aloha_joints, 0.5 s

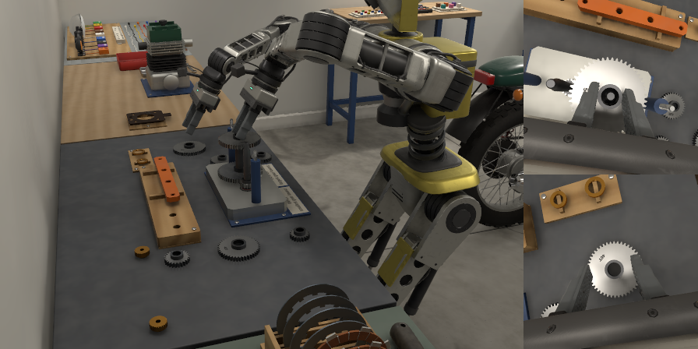R joints 81 70 -89 108 -116 60 45, 511 -328 72, 50 1 -86, 1 -100 -1, 51. L joints 114 6 -107 107 -101 76 105, 426 -37 152, 50 2 -86, 3 -100 0, 31. Torso joints 372. Base. Camera 710 1248 648, -23 -88 -42, -97 26 -1
[1.994, 0.102, -1.864, 1.874, -1.760, 1.330, 1.837, 0.28, 1.409, 1.217, -1.555, 1.890, -2.027, 1.055, 0.781, 0.46, 0.372, 0.000, 0.000, 0.000]

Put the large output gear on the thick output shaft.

[1.957, 0.080, -1.918, 1.882, -1.820, 1.294, 1.889, 0.19, 1.409, 1.218, -1.555, 1.892, -2.029, 1.055, 0.782, 0.46, 0.373, 0.000, 0.000, 0.000]
